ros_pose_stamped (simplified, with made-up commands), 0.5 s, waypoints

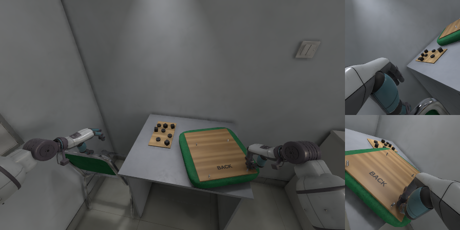R 648 -397 831, 0 0 -100, 94 35 0, 0, tips 20 53 151, 32 62 154, 6 61 153. L 754 419 869, 40 -11 -91, -80 45 -40, 63, tips 21 -16 153, 29 -99 154, 6 -100 155. Base. Head 0 35. Camera 202 0 1462, 81 0 -58, 0 -100 0
right_pose: {position: {x: 0.6479, y: -0.3974, z: 0.8313}, orientation: {x: -0.569, y: -0.823, z: 0.000, w: 0.001}}
right_gripper: {position: 0.0000}
right_thumb: {thumb_x: 0.0205, thumb_y: 0.0534, thumb_z: 0.1512}
right_index: {index_x: 0.0319, index_y: 0.0624, index_z: 0.1542}
right_middle: {middle_x: 0.0059, middle_y: 0.0607, middle_z: 0.1527}
left_pose: {position: {x: 0.7535, y: 0.4194, z: 0.8691}, orientation: {x: -0.504, y: 0.838, z: -0.151, w: 0.146}}
left_gripper: {position: 0.0629}
left_thumb: {thumb_x: 0.0214, thumb_y: -0.0161, thumb_z: 0.1527}
left_index: {index_x: 0.0295, index_y: -0.0990, index_z: 0.1542}
left_middle: {middle_x: 0.0061, middle_y: -0.0997, middle_z: 0.1549}
base: {forward: 0.0000, left: 0.0000, turn_left: 0.000}
head: {pan: 0.001, tilt: 0.619}

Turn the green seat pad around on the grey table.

right_pose: {position: {x: 0.6482, y: -0.3976, z: 0.8317}, orientation: {x: -0.569, y: -0.822, z: 0.001, w: 0.001}}
right_thumb: {thumb_x: 0.0198, thumb_y: 0.0478, thumb_z: 0.1519}
right_index: {index_x: 0.0308, index_y: 0.0642, index_z: 0.1549}
right_middle: {middle_x: 0.0054, middle_y: 0.0641, middle_z: 0.1541}
left_pose: {position: {x: 0.7429, y: 0.5304, z: 0.8446}, orientation: {x: -0.608, y: 0.752, z: -0.199, w: 0.161}}
left_thumb: {thumb_x: 0.0207, thumb_y: -0.0155, thumb_z: 0.1528}
base: {forward: 0.0001, left: -0.0001, turn_left: 0.000}
